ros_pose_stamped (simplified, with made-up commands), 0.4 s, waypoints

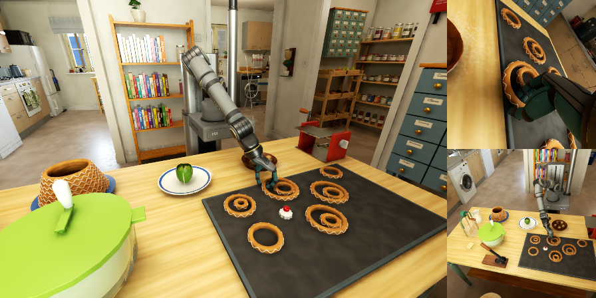R 526 9 26, -7 -7 -100, 70 70 -10, 21, tips 12 22 104, 17 56 105, 4 56 105. Base. Camera 1023 -360 433, -84 36 -41, 39 92 -1
pose: {position: {x: 0.5262, y: 0.0088, z: 0.0257}, orientation: {x: -0.382, y: -0.923, z: 0.046, w: 0.018}}
gripper: {position: 0.0209}
thumb: {thumb_x: 0.0123, thumb_y: 0.0224, thumb_z: 0.1044}
index: {index_x: 0.0174, index_y: 0.0559, index_z: 0.1052}
middle: {middle_x: 0.0036, middle_y: 0.0560, middle_z: 0.1049}
base: {forward: 0.0000, left: 0.0000, turn_left: 0.000}

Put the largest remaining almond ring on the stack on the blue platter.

pose: {position: {x: 0.5258, y: 0.0089, z: 0.0233}, orientation: {x: -0.385, y: -0.922, z: 0.047, w: 0.020}}
gripper: {position: 0.0117}
thumb: {thumb_x: 0.0123, thumb_y: 0.0275, thumb_z: 0.1044}
index: {index_x: 0.0173, index_y: 0.0516, index_z: 0.1051}
middle: {middle_x: 0.0036, middle_y: 0.0520, middle_z: 0.1049}
base: {forward: 0.0000, left: -0.0008, turn_left: 0.000}
